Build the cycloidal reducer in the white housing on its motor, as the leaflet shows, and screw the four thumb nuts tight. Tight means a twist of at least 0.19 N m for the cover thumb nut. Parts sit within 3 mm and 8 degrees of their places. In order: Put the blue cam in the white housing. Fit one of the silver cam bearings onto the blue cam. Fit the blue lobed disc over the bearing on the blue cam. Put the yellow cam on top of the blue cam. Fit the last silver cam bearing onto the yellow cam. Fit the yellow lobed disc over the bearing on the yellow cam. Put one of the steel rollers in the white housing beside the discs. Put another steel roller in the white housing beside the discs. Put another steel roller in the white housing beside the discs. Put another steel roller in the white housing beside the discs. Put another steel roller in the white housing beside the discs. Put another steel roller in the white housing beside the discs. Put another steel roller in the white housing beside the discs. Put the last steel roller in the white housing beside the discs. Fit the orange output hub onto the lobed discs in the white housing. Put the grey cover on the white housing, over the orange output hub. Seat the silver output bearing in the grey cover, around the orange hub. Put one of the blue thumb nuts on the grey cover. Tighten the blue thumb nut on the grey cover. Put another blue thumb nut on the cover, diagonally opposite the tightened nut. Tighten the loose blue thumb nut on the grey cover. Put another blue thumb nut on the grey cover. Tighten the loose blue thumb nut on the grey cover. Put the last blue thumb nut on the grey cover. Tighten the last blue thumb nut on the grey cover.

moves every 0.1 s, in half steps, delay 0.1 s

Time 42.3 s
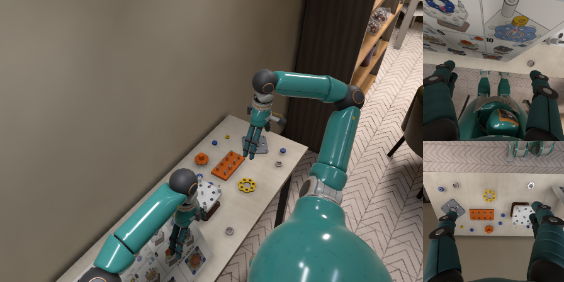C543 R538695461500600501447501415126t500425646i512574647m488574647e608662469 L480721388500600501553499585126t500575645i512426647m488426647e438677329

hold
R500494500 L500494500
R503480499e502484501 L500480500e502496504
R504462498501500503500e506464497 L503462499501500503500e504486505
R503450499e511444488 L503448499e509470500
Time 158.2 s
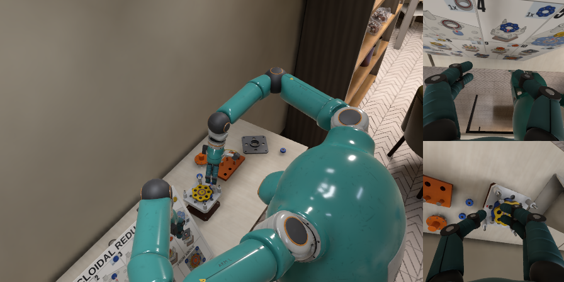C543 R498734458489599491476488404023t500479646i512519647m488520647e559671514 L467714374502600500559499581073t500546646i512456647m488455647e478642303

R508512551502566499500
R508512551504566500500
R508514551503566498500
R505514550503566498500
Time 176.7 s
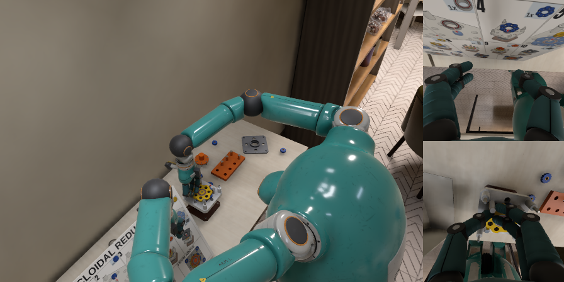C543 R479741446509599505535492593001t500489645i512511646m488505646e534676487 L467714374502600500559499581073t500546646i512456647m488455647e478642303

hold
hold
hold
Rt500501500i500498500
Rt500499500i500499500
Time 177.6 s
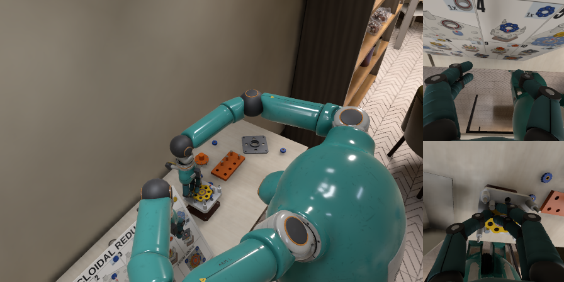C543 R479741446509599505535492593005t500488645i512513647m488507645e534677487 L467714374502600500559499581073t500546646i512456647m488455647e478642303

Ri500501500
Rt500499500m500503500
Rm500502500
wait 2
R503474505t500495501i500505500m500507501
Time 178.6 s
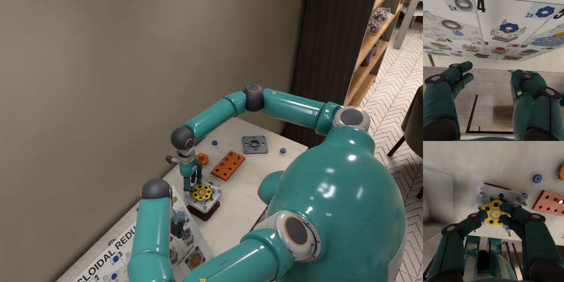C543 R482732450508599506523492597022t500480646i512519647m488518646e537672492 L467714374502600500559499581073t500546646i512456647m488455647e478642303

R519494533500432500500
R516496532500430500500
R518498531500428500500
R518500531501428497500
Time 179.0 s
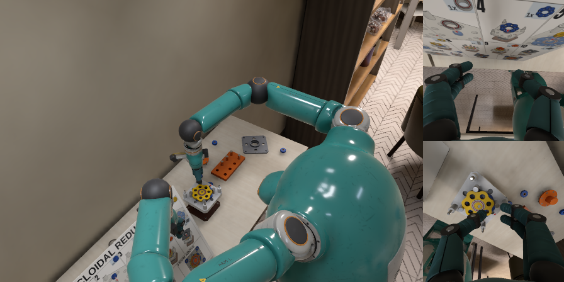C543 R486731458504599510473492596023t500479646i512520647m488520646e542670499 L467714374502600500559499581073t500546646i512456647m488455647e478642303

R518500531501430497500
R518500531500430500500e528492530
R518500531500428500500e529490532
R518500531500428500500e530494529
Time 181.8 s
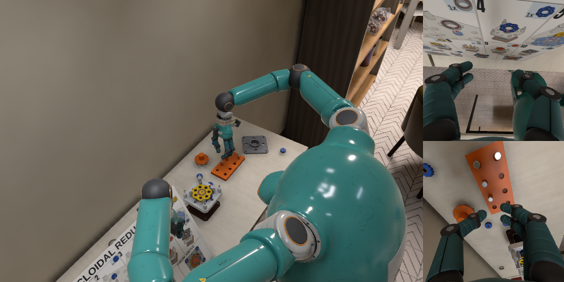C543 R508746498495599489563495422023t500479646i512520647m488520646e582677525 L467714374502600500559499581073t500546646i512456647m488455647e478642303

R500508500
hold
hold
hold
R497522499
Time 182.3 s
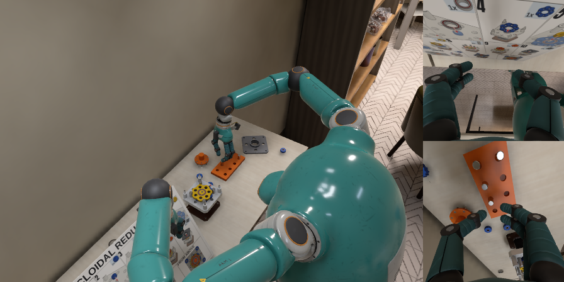C543 R508749499495599489563495423023t500479646i512520647m488520646e582678525 L467714374502600500559499581073t500546646i512456647m488455647e478642303

R497542499
R497546499
R496534500e494510497
R497520499
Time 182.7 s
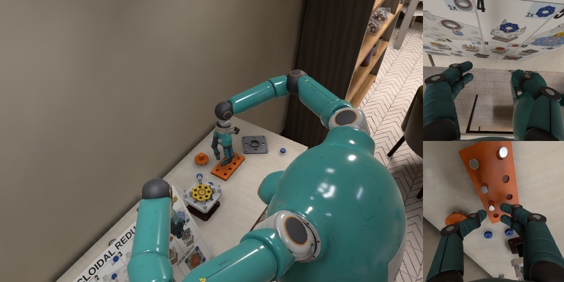C543 R508756499495599489563495423023t500479646i512520647m488520646e581682524 L467714374502600500559499581073t500546646i512456647m488455647e478642303

hold
hold
hold
Rt500505500i500495500m500495500
hold
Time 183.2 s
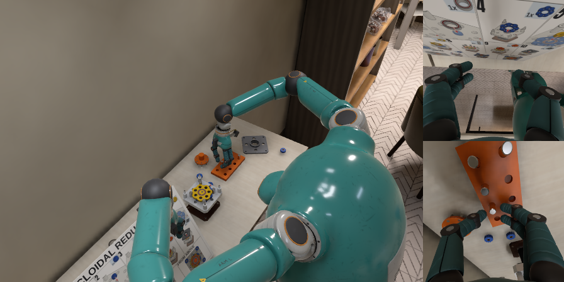C543 R507759498495599490563495423022t500480646i512519647m488519646e580682524 L467714374502600500559499581073t500546646i512456647m488455647e478642303

Rt500505500i500495500
Rt500505500i500494500m500495500
Rt500505500i500495500m500495500
Rt500505500i500494500m500495500
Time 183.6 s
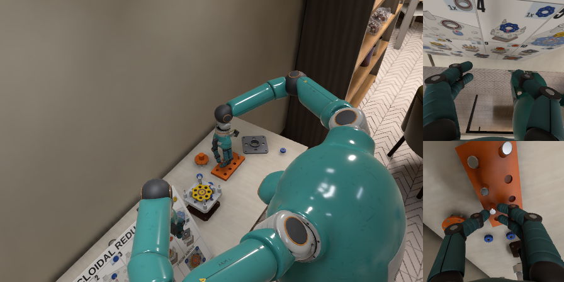C543 R507759498495599490563495423009t500487646i512512647m488513647e580682524 L467714374502600500559499581073t500546646i512456647m488455647e478642303

Rt500505500i500494500m500495500
Rt500500499i500499500m500495500
Rt500500499m500495500
Rt500502499i500497499m500497500
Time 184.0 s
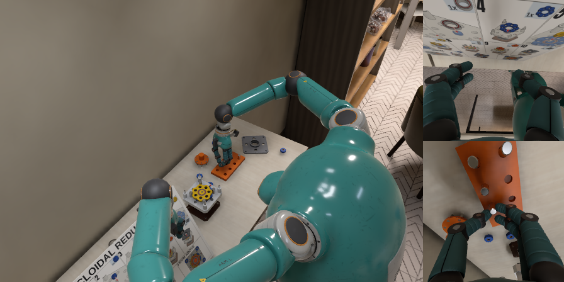C543 R507759498495599490563495423005t500487646i512511648m488508647e580682524 L467714374502600500559499581073t500546646i512456647m488455647e478642303

Rt500506498i500494498m500499499
Rt500507498i500493498m500499499
R500490500
R502474499
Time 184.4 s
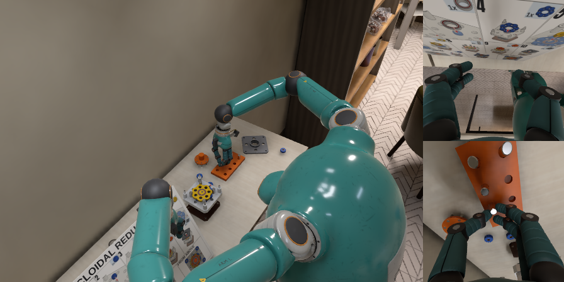C543 R508759498495599490563495423002t500489645i512511648m488506646e580682524 L467714374502600500559499581073t500546646i512456647m488455647e478642303

R500450500
R499426498i500493497
R494412485
R484412463
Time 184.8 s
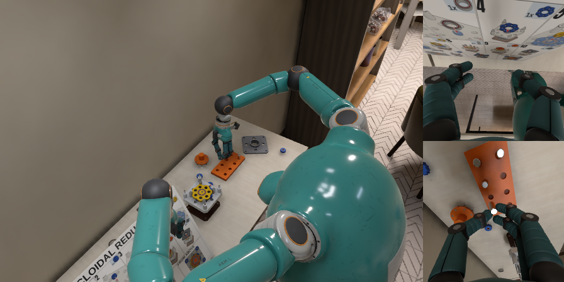C543 R507743497494599490563495422002t500490645i512511648m488506646e581675525 L467714375502600500559499581073t500546646i512456647m488455647e478642303

R474428439
R465452419e439476477
R458474406
R455484401
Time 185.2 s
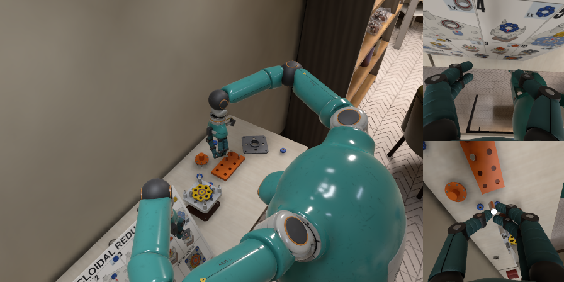C543 R501732483495599490563495422002t500490645i512511648m488506646e573671522 L467714374502600500559499581073t500546646i512456647m488455647e478642303

R455486401
R455488401
R455488401500500500500
R455490401e427490436
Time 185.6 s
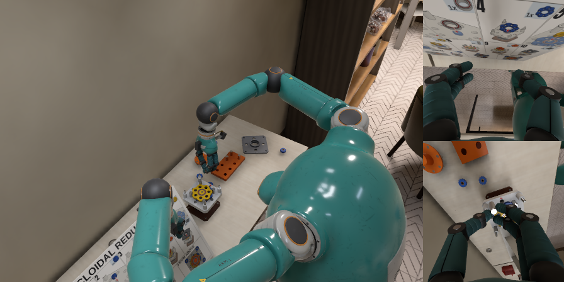C543 R491730461495599490563495422002t500490645i512511648m488506646e556670513 L467714374502600500559499581073t500546646i512456647m488455647e478642303

R458496406
R461506412
R471520433
R483530466500500500500
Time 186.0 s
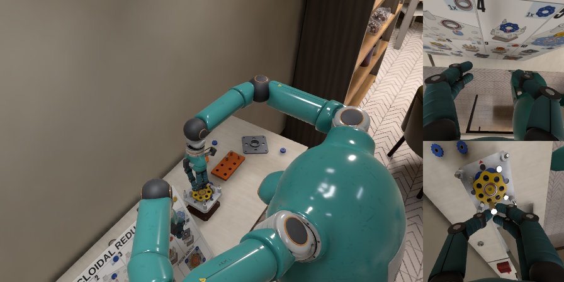C543 R481730440495599490563495422002t500490645i512511648m488506646e539671496 L467714374502600500559499581073t500546646i512456647m488455647e478642303

R494530490
hold
hold
Rt500503499i500492497
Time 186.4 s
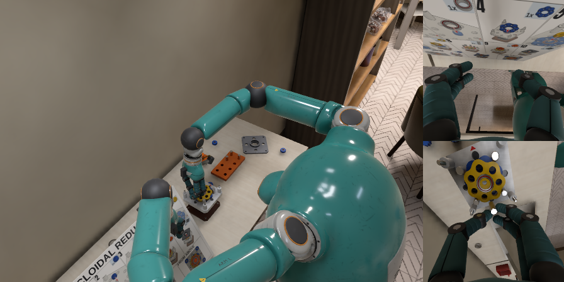C543 R480734439495599490563495422002t500490645i512511648m488506646e538673495 L467714375502600500559499581073t500546646i512456647m488455647e478642303

R500500500
hold
hold
hold
R498502501497500495500
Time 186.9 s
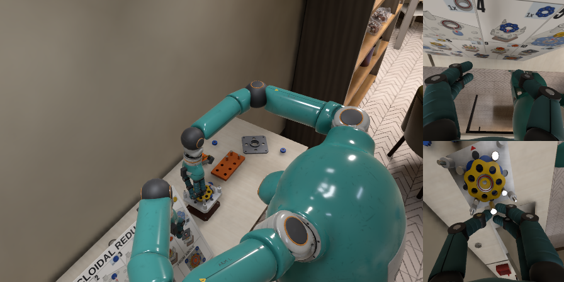C543 R480734439495599490563495422002t500489646i512511648m488506646e539673495 L467714374502600500559499581073t500546646i512456647m488455647e478642303

R494504501491500484500
R493504499492500482500
R496502500
R500502500
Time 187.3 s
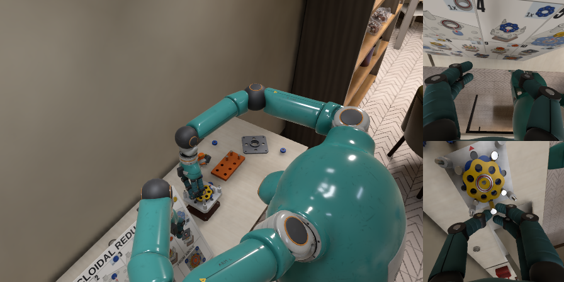C543 R480735439504599485562486423002t500489646i512511648m488506646e537675492 L467714374502600500559499581073t500546646i512456647m488455647e478642303

R501504502
R501508502
R500510500
R499510498
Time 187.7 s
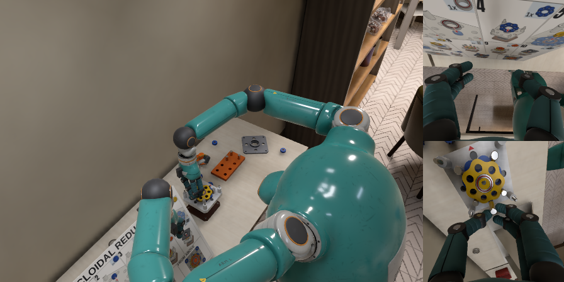C543 R480736439504599485562486423002t500489646i512511648m488506646e537676492 L467714374502600500559499581073t500546646i512456647m488455647e478642303

R500508500
R500508500
R500508500
R500508500
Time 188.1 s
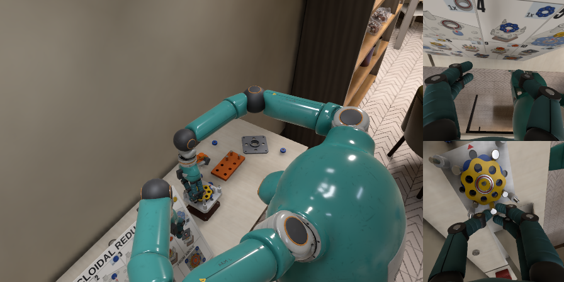C543 R480738439504599485562486423002t500489646i512511648m488506646e537677492 L467714374502600500559499581073t500546646i512456647m488455647e478642303

R500508500
R501508502
R501508502
R500508500
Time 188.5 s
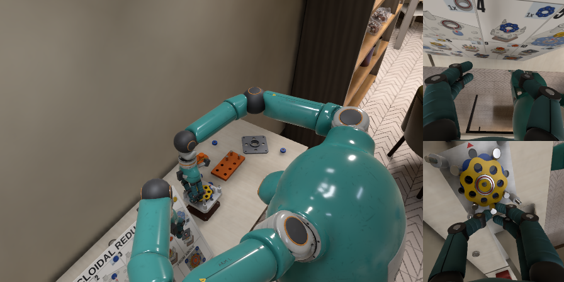C543 R480740439504599486562486423002t500489646i512511648m488506646e537678492 L467714374502600500559499581073t500546646i512456647m488455647e478642303

R500506500
R500504500
hold
hold
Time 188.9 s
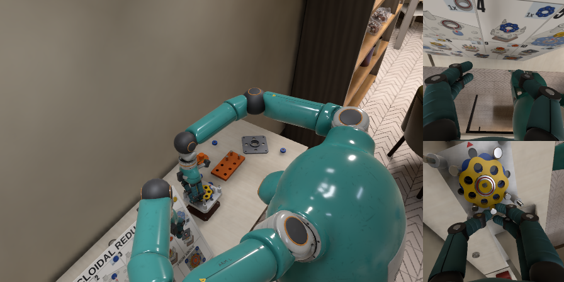C543 R480741439504599485562486423002t500489646i512511648m488506646e537678492 L467714374502600500559499581073t500546646i512456647m488455647e478642303

hold
Rt500502500i500496499
Rt500501500i500500501
Rt500499500i500502500m500502500
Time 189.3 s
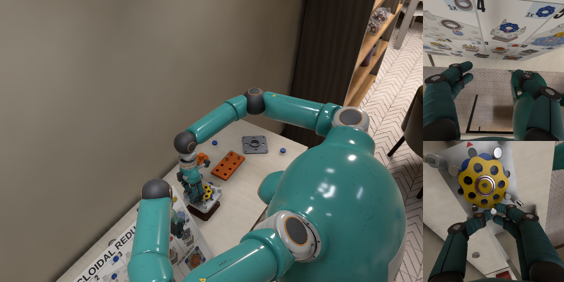C543 R480741439505599485562486423002t500489646i512511648m488506646e537678492 L467714374502600500559499581073t500546646i512456647m488455647e478642303

Rt500497499i500503499m500503500
Rt500496499i500504499m500505500
Rt500494499i500505499m500507500
Rt500497500i500503500m500507501
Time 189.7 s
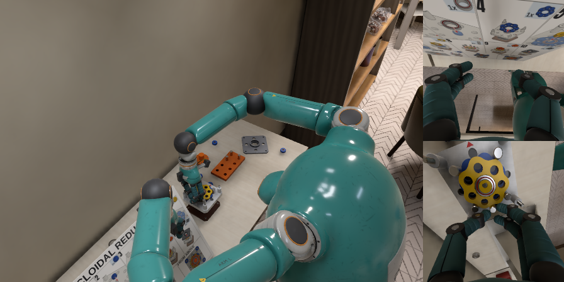C543 R480741439505599486562486423009t500486645i512514647m488509646e537678492 L467714374502600500559499581073t500546646i512456647m488455647e478642303

Ri500501500
hold
Ri500499500
hold
hold
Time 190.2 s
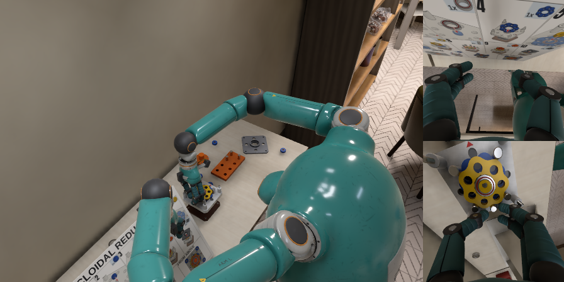C543 R480741439504599486562486423015t500483645i512516647m488515647e537678492 L467714374502600500559499581073t500546646i512456647m488455647e478642303

R504474507t500496500i500504500m500505500e503478510
R513450518
R531456547501506502500t500496500
R550480573499514503500
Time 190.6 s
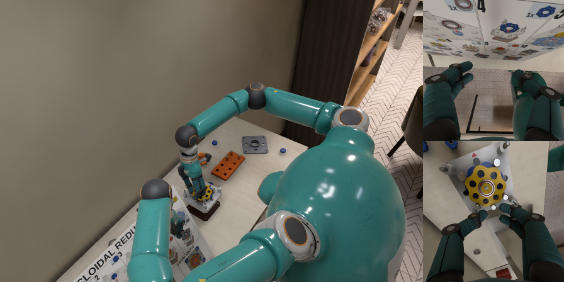C543 R483734444503599486561487422022t500480646i512519647m488519647e540673498 L467714374502600500559499581073t500546646i512456647m488455647e478643302

R559500588501520502500
R560510590502522503500e581496574
R559514588502522503500e586494566
R559514588502520503500
